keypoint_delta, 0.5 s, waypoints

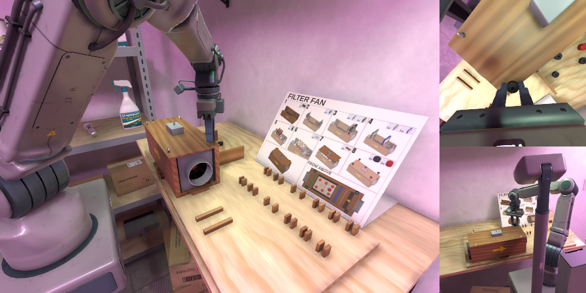R -37 239 590, 0 100 0, 13 0 99, 25. Base. Camera 416, -2 42 91, 100 4 0

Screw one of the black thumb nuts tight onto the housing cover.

R500501500487500537514500461 B500500500
